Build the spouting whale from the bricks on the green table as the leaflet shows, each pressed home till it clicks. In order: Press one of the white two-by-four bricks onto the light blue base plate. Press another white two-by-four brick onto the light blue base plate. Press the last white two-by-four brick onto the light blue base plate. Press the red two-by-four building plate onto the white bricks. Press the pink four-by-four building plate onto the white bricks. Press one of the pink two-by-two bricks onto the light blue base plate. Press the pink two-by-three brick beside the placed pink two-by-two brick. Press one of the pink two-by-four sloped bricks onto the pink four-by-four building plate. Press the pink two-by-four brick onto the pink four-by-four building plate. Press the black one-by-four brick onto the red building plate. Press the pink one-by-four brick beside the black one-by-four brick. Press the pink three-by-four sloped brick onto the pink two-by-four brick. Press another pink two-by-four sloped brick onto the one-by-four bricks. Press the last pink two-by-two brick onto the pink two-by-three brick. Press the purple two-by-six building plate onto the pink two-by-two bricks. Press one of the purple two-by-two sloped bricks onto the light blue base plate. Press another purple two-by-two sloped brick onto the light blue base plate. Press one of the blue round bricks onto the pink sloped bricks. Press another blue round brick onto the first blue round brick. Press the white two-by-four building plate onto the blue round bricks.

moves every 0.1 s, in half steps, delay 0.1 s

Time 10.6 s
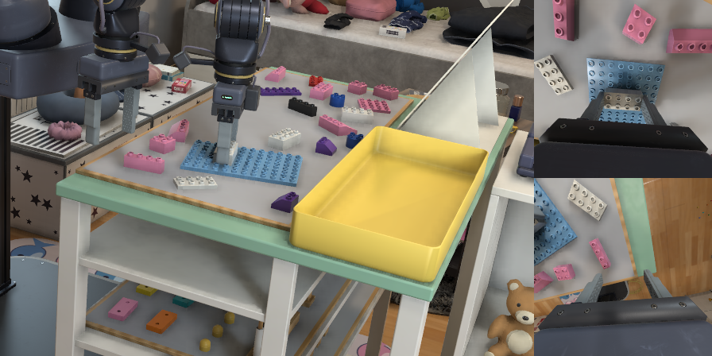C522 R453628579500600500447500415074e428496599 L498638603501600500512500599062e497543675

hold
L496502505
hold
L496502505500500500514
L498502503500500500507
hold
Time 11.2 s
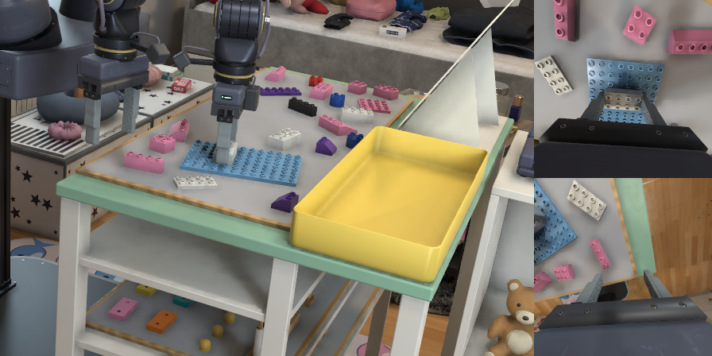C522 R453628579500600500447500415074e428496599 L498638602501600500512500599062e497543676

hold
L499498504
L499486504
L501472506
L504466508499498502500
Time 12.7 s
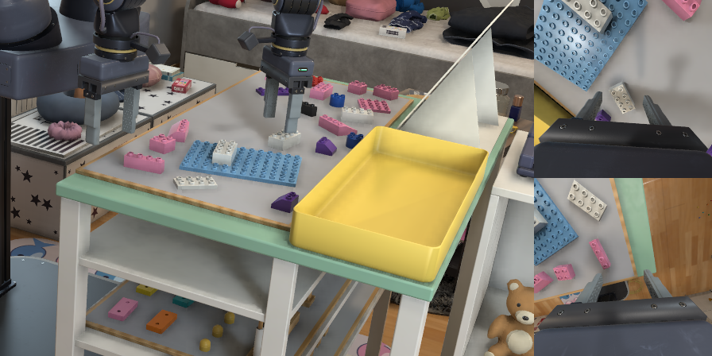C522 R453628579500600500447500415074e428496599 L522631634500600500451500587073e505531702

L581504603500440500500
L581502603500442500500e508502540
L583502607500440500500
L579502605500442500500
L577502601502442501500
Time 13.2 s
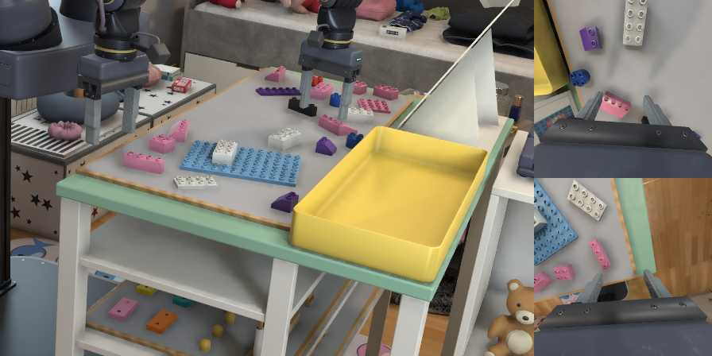C522 R453628579500600500447500415074e428496599 L544632660500600500413500550073e508530718

L570502588500448500500
L559504575500456500500
L540502554500470500500
L524502535500482500500
L513502517
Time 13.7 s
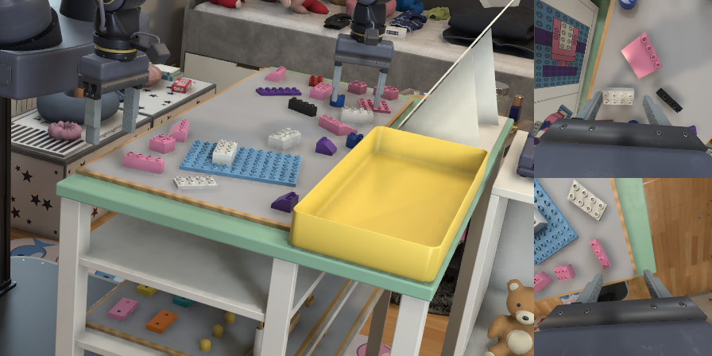C522 R453627579500600500447500415074e428496599 L560632681499600500400499509073e510533727

L502502507501498498500
hold
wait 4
L499502502
hold
hold
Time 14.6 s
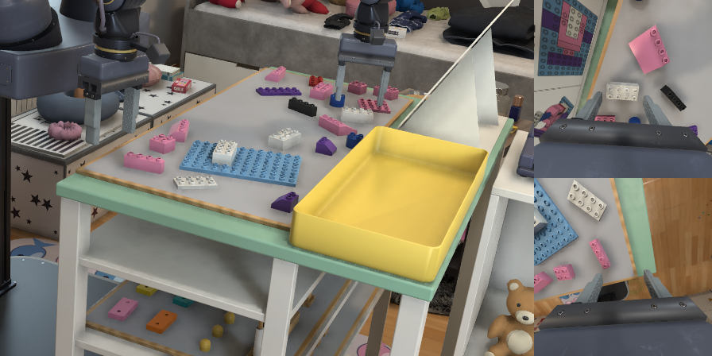C522 R453628579500600500447500415074e428496599 L561632683500600501400500506073e510533727

L501512498499500502500
L501524496499498502500
L501534498
L502532501
L500528503
L499518502498500499460
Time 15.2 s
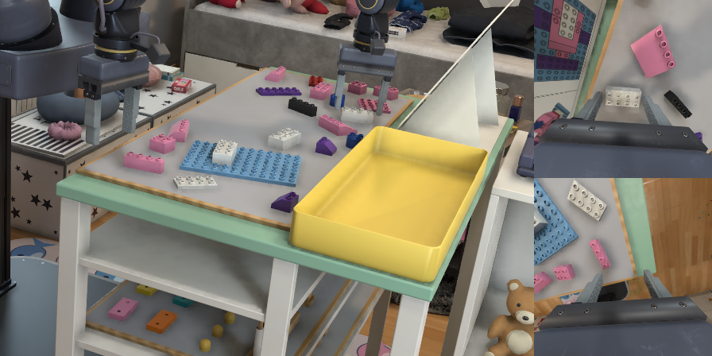C522 R453628579500600500447500415074e428496599 L562637682499600500400499505073e511537726

L499508502498500499460
L499504502500500500460
L500502503500500500460
L499500502500500500490
L499488502500500500490
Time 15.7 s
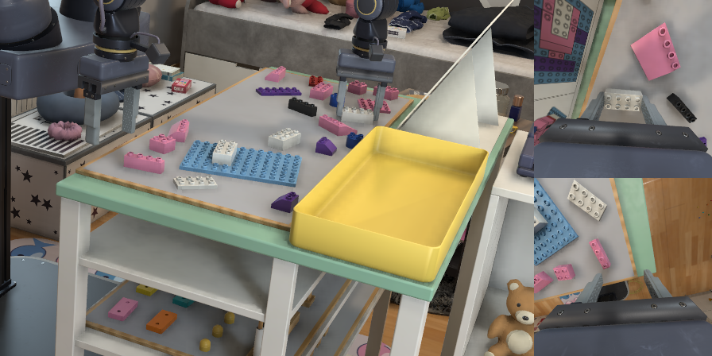C522 R453628579500600500447500415074e428496599 L562640682500600500400500505062e512538726

L497472500500502500490
L495460494500506500500
L487458483500512500500
L473472466500522500500
L458486445499534502500
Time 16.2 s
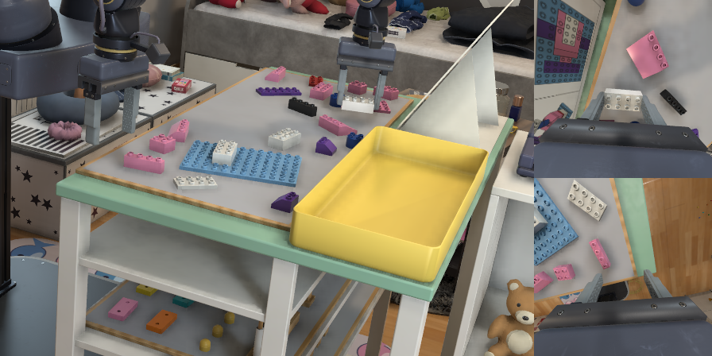C522 R453628579500600500447500415074e428496599 L561632680500600500400500509062e510534726

L445500423499544502500
L436502408500554500500e495496439
L430502402500558500500
L427502400500560500500
L429502404500558500500
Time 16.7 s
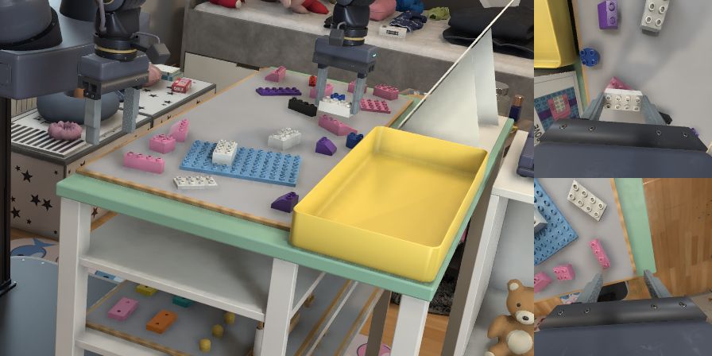C522 R453627579500600500447500415074e428496599 L547630660500600500412499548062e509532717

L429500401497560500500
L427500400497560500500
L427500400500560500500
L427502400500560500500
L429502401498560499500
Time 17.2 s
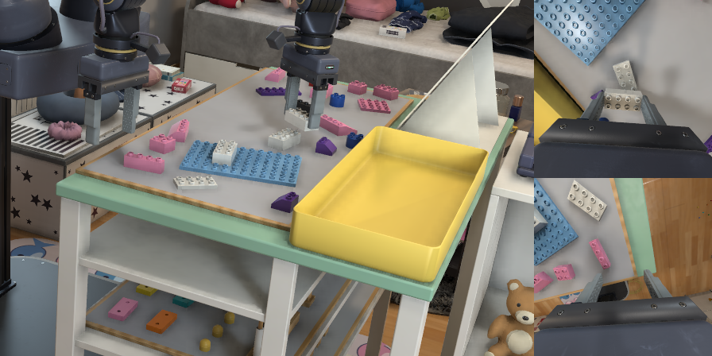C522 R453628579500600500447500415074e428496599 L528630633500600500449499586062e506533701

L429502404498560499500
L432500406500556500500
L438502418500550500500e463544408
L449502433497540500500
L465504457497528500500
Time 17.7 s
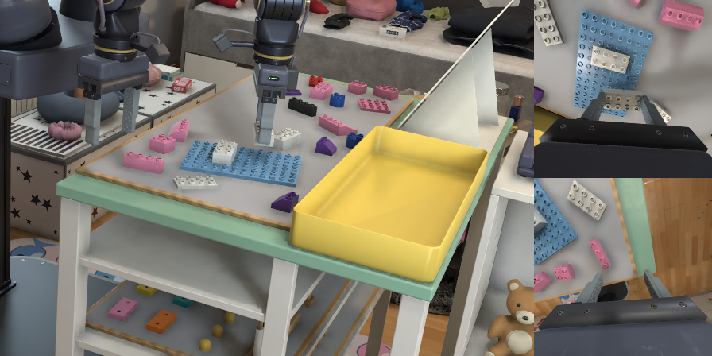C522 R453628579500600500447500415074e428496599 L511630608500600501498499600062e500540682

L479506475500518500500
L490506490
hold
hold
hold
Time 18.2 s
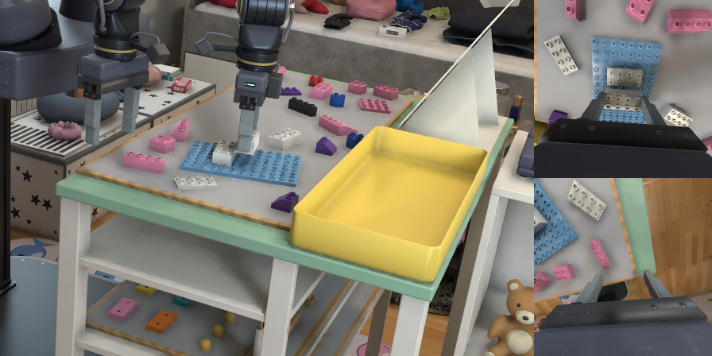C522 R453628579500600500447500415074e428496599 L506631601500600501513499599062e498543677

hold
hold
L498498503
hold
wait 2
L496522505
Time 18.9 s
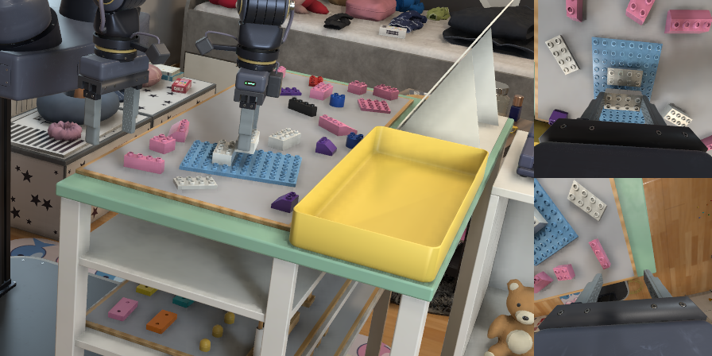C522 R453628579500600500447500415074e428496599 L506631601500600501512499599062e498543677

L495538506
L494538505498500499500
L494520505
L495508506
L497504508
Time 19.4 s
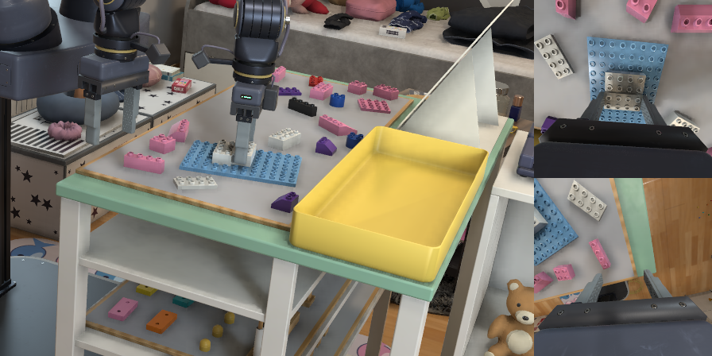C522 R453628579500600500447500415074e428496599 L505637601500600500512500599062e498545676

L498502503
L498504499
L499512502
L499522504
L500530507
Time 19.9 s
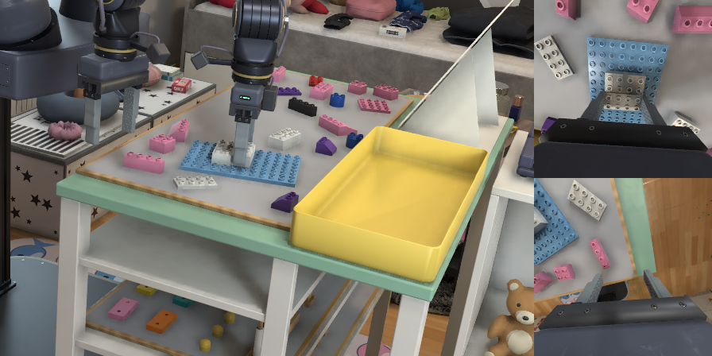C522 R452627579500600500447500415074e428496599 L505637601500600500512500599062e498546676

L499534509
L500518507
L500504507
L501502506
hold
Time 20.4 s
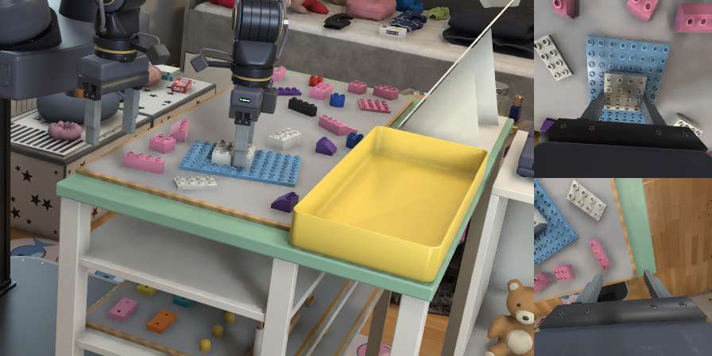C522 R453628579500600500447500415074e428496599 L505638601500600499512500599062e498546676

hold
hold
L498502506502498501514
L498502506502498501507
hold
hold
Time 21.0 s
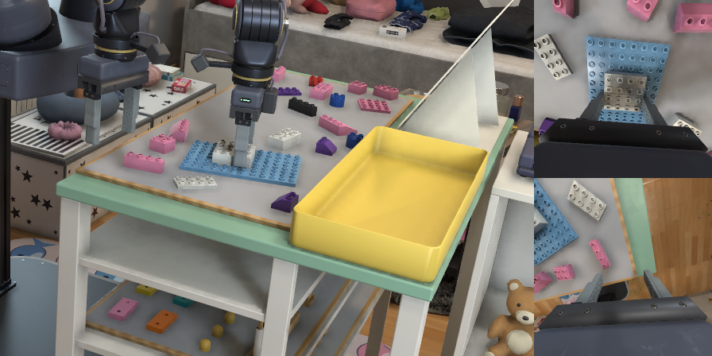C522 R453628579500600500447500415074e428496599 L505638601500600500512500599072e498546676

R501500506 L499496502
R506500509 L498484503
R514500515 L499472504
R528500526501500498500 L500468510500498500500
R541500535 L503470520500492500504
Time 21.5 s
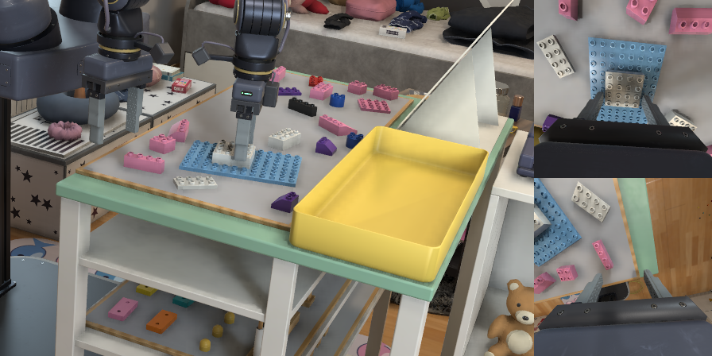C522 R455627581500600500447500415074e428496600 L505635601500600500511500599069e498544676

R555502547 L509482539500478500500
R568502557 L517494562500462500500
R577500564 L524500589500446500500e515474541
R582500565 L528500607498434499500
R583500566 L532500620500424500500
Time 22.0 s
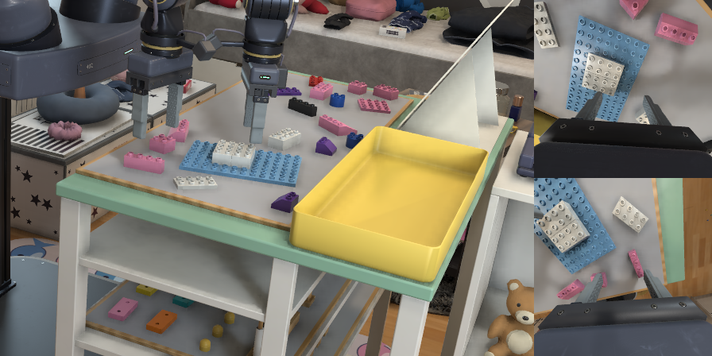C522 R471627593500600500447500415074e438498607 L509631616500600500480500598073e501536686

R582502567 L532502625500420500500
R583502566 L534502626500420500500
R583504566 L534502626500422500500
R583506566 L532502625500422503500
R583508566 L534502626502422501500
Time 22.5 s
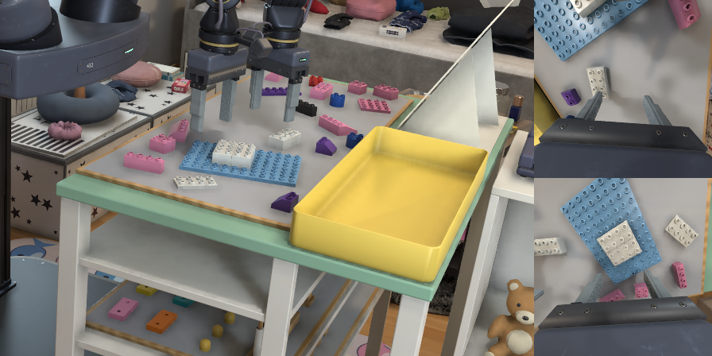C522 R492628610500600500447500415074e449503619 L518631647500600500421501562073e503524707

R582510565 L532502625500422500500
R580512563 L534502624500422500500
R580512563 L534502626500422500500
R575512560 L534502626500422500500
R563510549 L533502628500422500500
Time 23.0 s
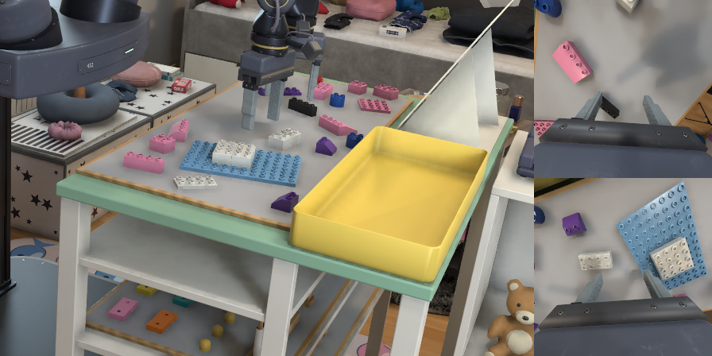C522 R514630626500600500447500415074e460513630 L526631679500600500400500495073e499515724

R549508538 L532502625502422501500
R533506526 L534502624502422501500
R521504518 L535502625500422500500
R510502510 L534504626500422500500
L532504625500422500500e488496533
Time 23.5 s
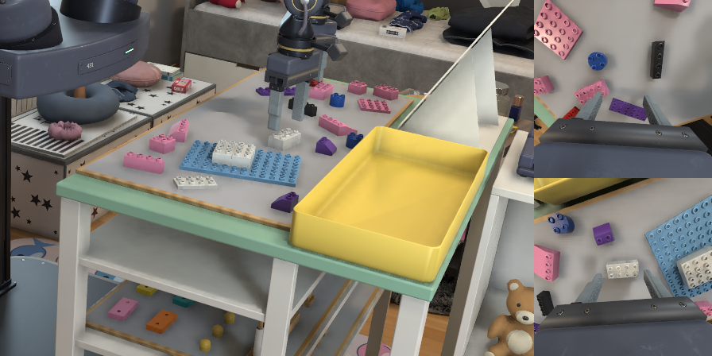C522 R523632633500600500447500415074e466521635 L535631711500600500427500432073e495512738

L534504624500422500500
L531502617500428500500
L529502600500438500500
L521502577500454500500
L513502549500470500500
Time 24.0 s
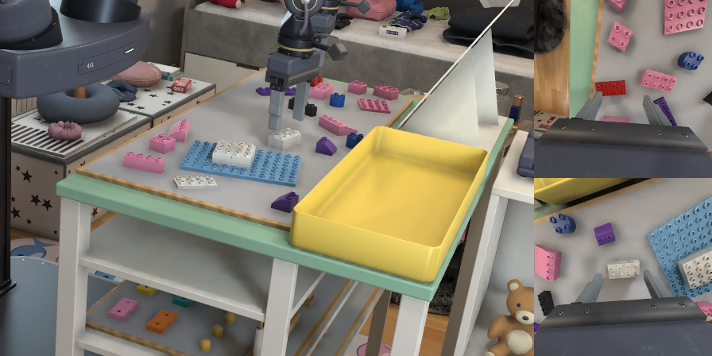C522 R523632633501600500447501415074e466521635 L543632739500600500481500402073e494515749

L507502528500484500500
hold
hold
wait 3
R501502506 L500504503
hold
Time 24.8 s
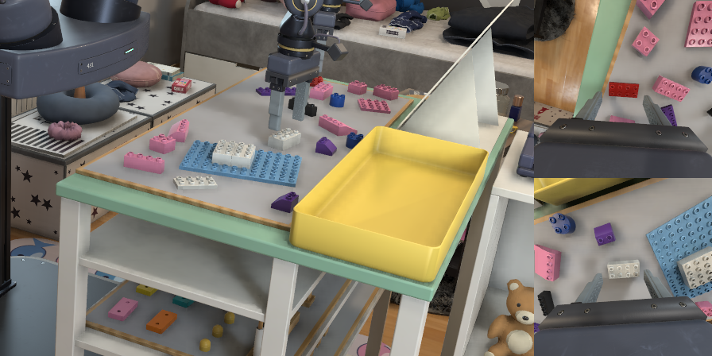C522 R523632633501600500447501415074e466521635 L544632744500600500491500400073e494516751

hold
hold
R500512500
R501524498499498502500
R501534498
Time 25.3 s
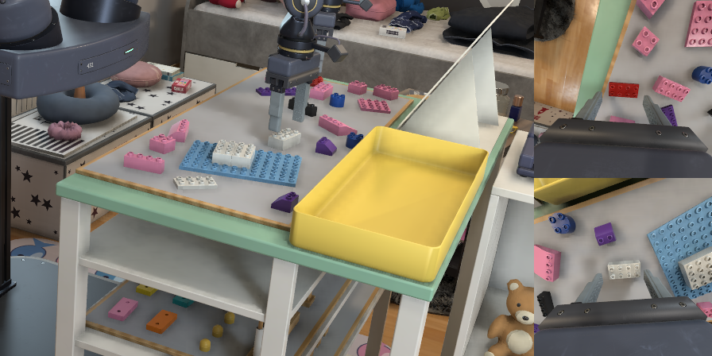C522 R523633633500600500447500415074e466522635 L544632744500600500491500400073e494516751

R502534501
R499526502
R499516502500500500460
R500508503500500500460
R500504503500500500460
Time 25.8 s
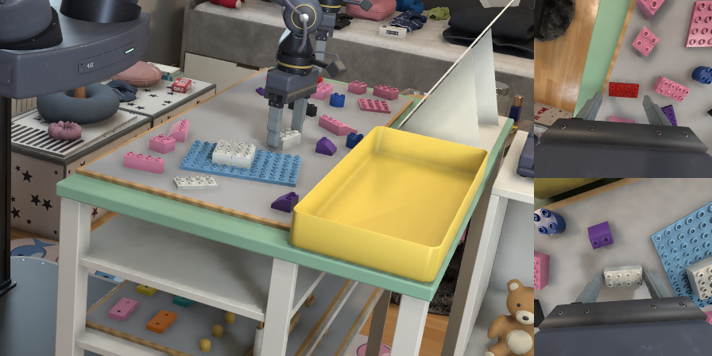C522 R523639633500600500448500415074e469526635 L544632744500600500491500400073e494516751

R502502501500500500460
R500502500500500500490
R500502503500500500490
R499500502500500500490
R497486500
R492472497500498500500
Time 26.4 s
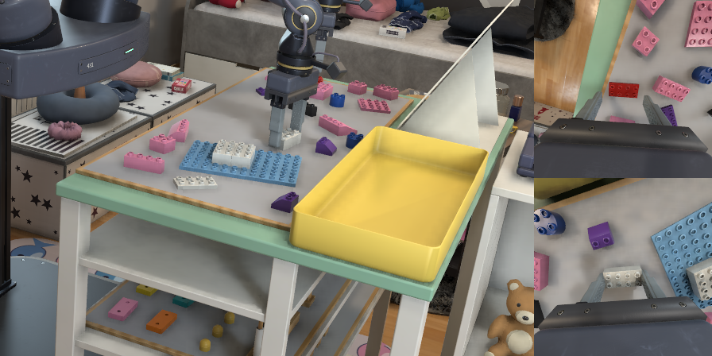C522 R524640633500600500448500415063e469526635 L544632744500600500491500400073e494516751

R479456485500492500500e472454474
R461452469500486500500e462442460
R436466448500478500500
R418486433499472502500 L502502501
R406498422499468502500
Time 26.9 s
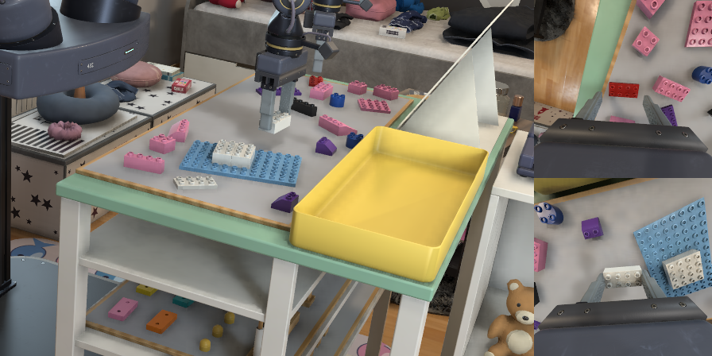C522 R516630626500600500456500410063e462516630 L544632744500600500491500400073e494516751

R403500422500466500500
R410502430500470500500
R425502440499474502500
R448506460499482502500
R468510476499488502500
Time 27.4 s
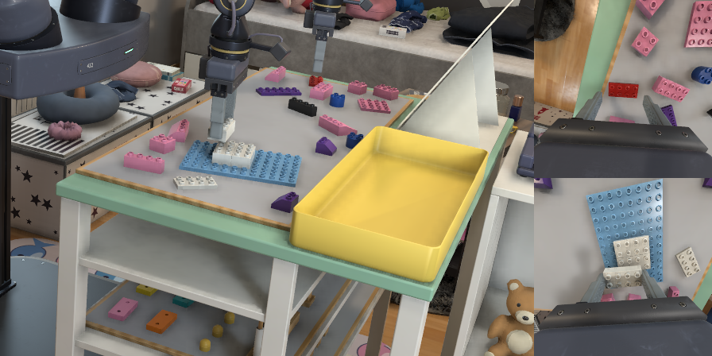C522 R493630607500600501482501402063e451506614 L544632744500600500491500400073e494516751

R485508489
hold
hold
hold
R498504503498498499500
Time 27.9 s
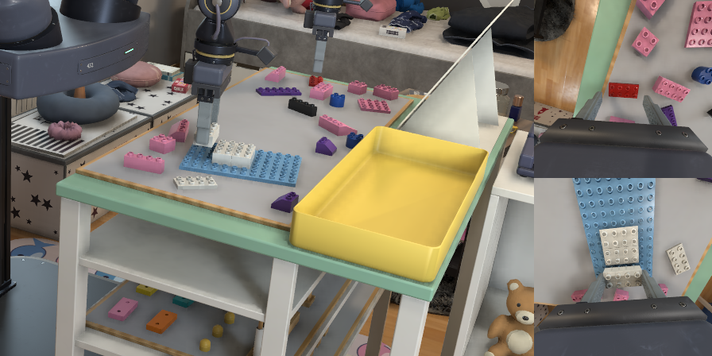C522 R489631603499600500487500401063e450505612 L544632744500600500491500400073e494516751

R498510503
R498524503501498498500
R502534501
R503530502
R505516504
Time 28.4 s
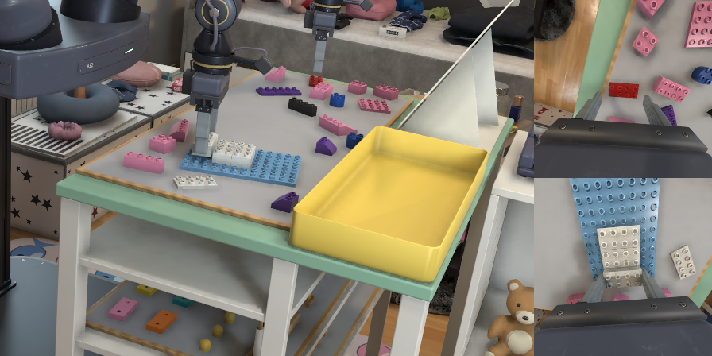C522 R489636603500600500489500401063e452508611 L544632744500600500491500400073e494516751

R503506500
R501504498
R500504503
R501504508
R499512509
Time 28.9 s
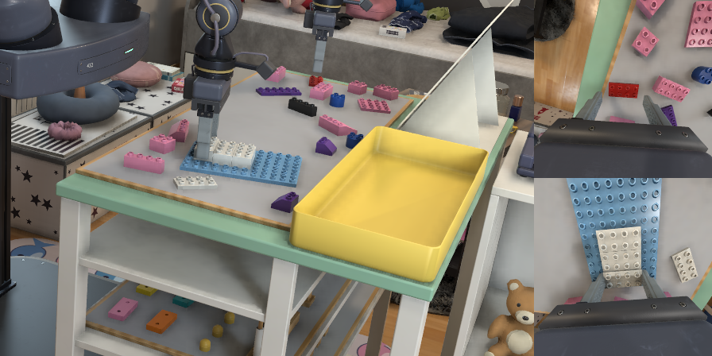C522 R490637603500600500489500401063e454509610 L544632744500600500491500400073e494516751

R496520505
R495524504
R493526502
R495514504
R495506504
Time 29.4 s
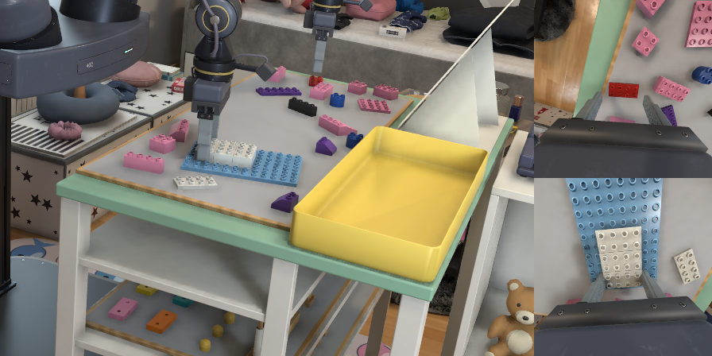C522 R490638603501600500489500401063e454510611 L544632744500600500491500400073e494516751

R495504504
hold
hold
hold
L500514503500498500500
L502526501
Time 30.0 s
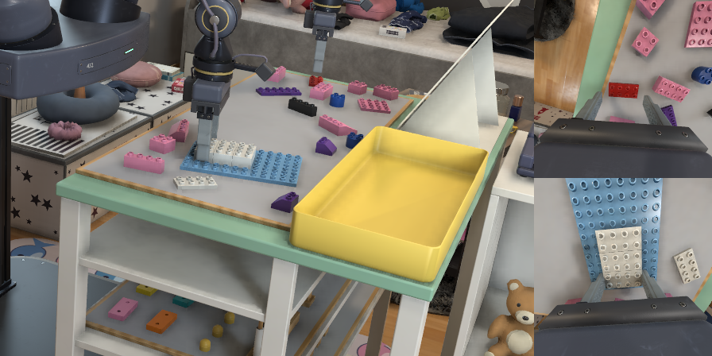C522 R490638603501600500489500401063e454510611 L544632744500600500491500400073e494516751

L502538501500498500500
L500542503
L498536503
R498504503499500502514 L500522503500500500460
R498504503499500502507 L500510503500500500460
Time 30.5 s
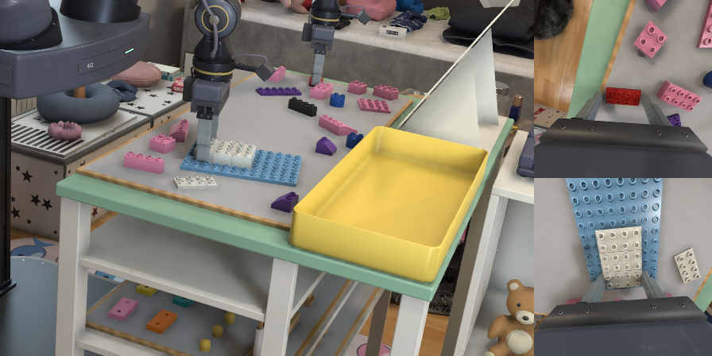C522 R489638603501600500489500401063e454510611 L544640744500600500493500400073e498521751

L500504503500500500460
L500502503
L502502501500500500460
L502502501498500499490
R499498502 L500500503498500499490
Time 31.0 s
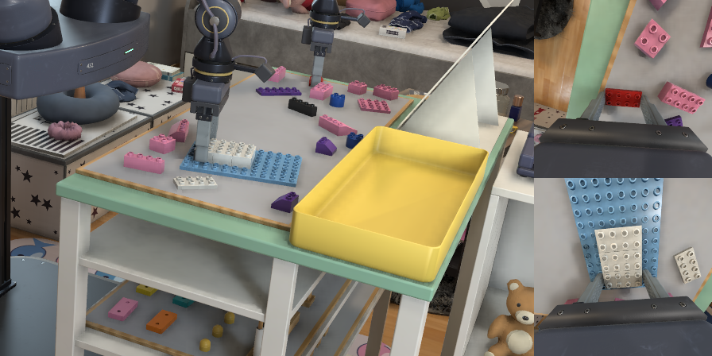C522 R489639603500600500489500401070e454510611 L544641744500600500493500400063e498522751

R499486502 L499488504500500500490
R499470502 L500474500500502500500
R494454501500502500500 L497458490500508500500
R485448494500504500472 L489454477500516500500
R464462481500510500500 L479466450500534500500
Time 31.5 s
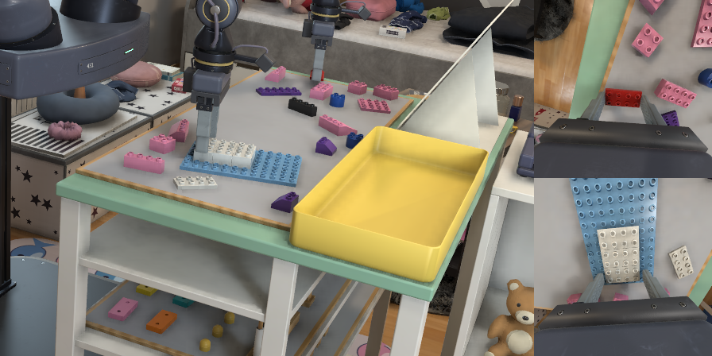C522 R489633603500600500488500401070e451506611 L544636743500600500491500400063e496518750

R442484468500516500500 L470488426499550502500
R417496452500522500500 L461500400499566502500
R400500444500526500500 L455502388500574500500
R386500436499530502500 L449502376500580500500
R387500435499530502500 L449502376500582500500
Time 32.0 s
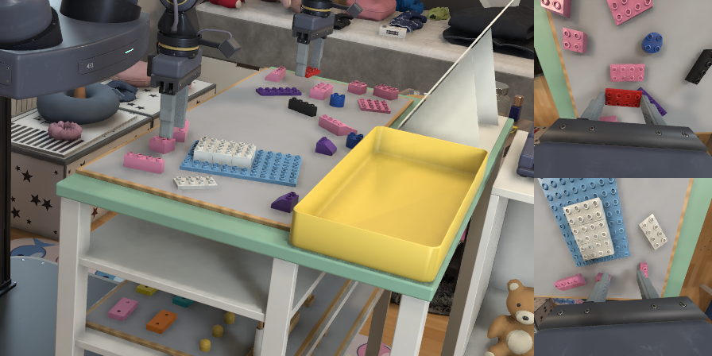C522 R472628592501600500473500404042e438499605 L536631722500600500446500416063e493512744

R398500443499528502500 L450502375499582502500
R414502452500522500500 L450502375499582502500
R441500469500516500500 L451502377499582502500
R463500480499510502500 L451502377498582499500
R485500494499504502500 L450502379498580499500e512514419
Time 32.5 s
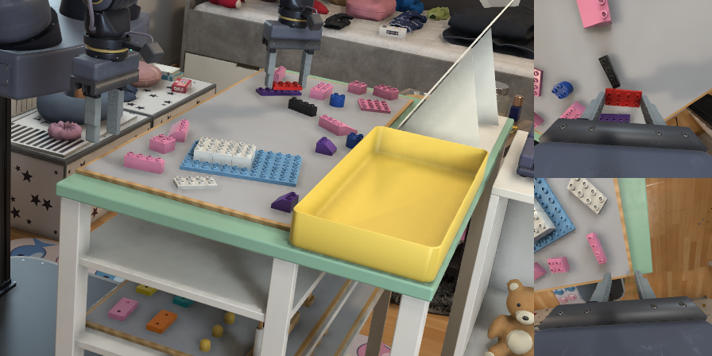C522 R449628578501600500453501412042e425495597 L523631689500600500404500474063e495511730

L448502375500582500500
L451502377500580500500
R501500506 L452502379497580500500
L451502377497580500500
L451500377500580500500
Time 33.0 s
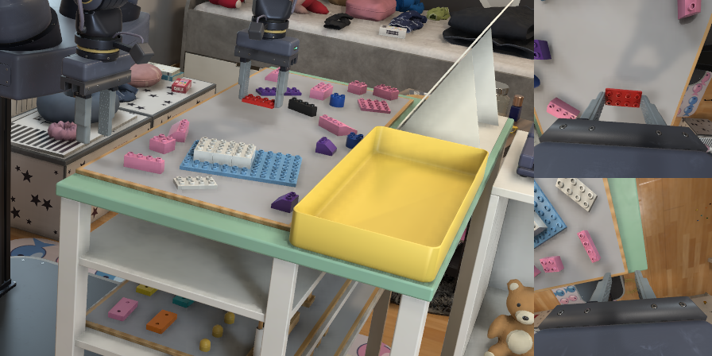C522 R447628577500600500451500413042e424495596 L510631657500600500411500545063e499516713

L448500375500582500500
L448502378499580502500
L451502380497580500500
L453502381498578499500
L458502395498570499500
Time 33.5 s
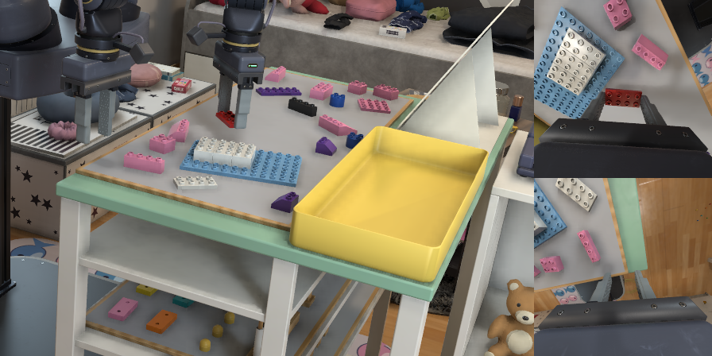C522 R447628577500600500451500413042e424495597 L497631624499600500464499593063e499527692

L462502413498560499500
L473506438497542500500
L483508463497526500500
L495506486498512499500
hold
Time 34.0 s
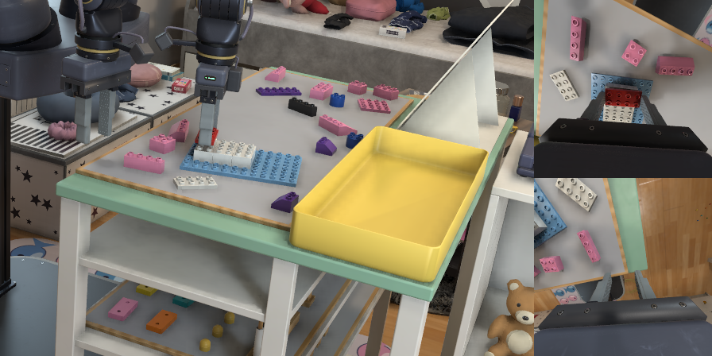C522 R447628577500600500451500413042e424495597 L489632604500600500509500600063e495537677

L500500503500500500500
hold
hold
L502504504
L504508505
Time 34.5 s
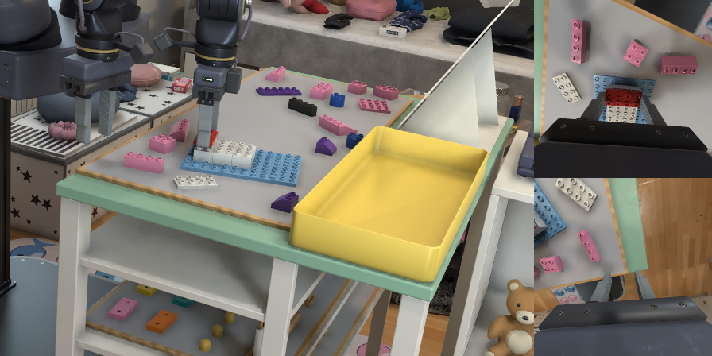C522 R447628577500600500451500413042e424495597 L489632603500600500511500599063e495537676

L504510505
L502510504
L499508502
L497504500
L496504505
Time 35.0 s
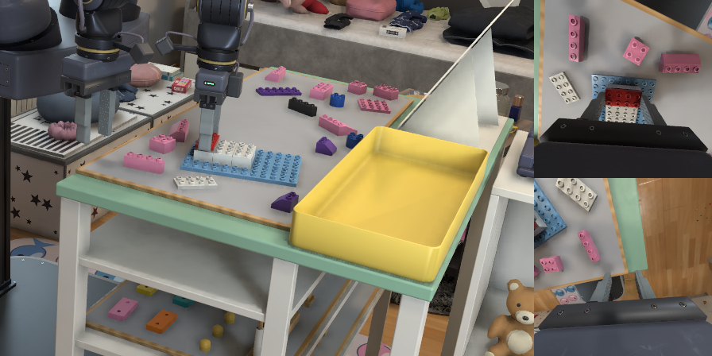C522 R447628577500600500451500413042e424495597 L490634603500600500511500599063e495538676

L497504508
L501504508500502500500
L504506508
L501514506
L498524503e488528472
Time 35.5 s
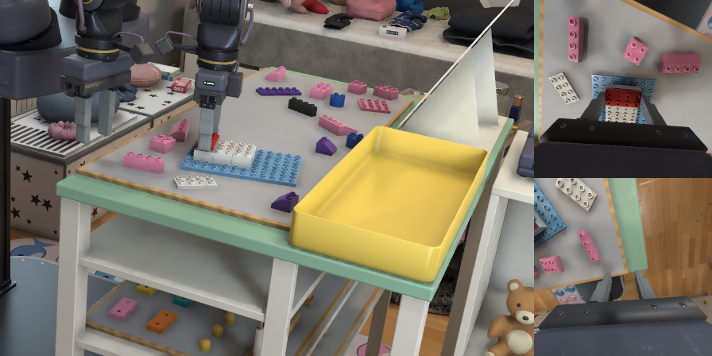C522 R446628577500600500451500413042e424495597 L490634603500600500512500599063e496538676

L496530505e491534471
L496532505
L496516505
L498506503
L498502503
